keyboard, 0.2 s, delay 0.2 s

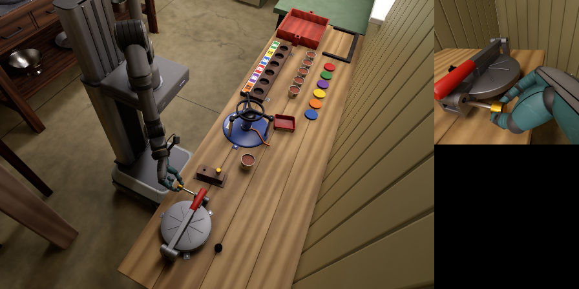R -80 865 425, 71 62 -34, -44 1 -90, 6, tips 13 26 104, 13 52 105, 6 38 53. Base. Camera 908, 5 82 58, 100 -6 0

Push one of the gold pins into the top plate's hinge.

> x6
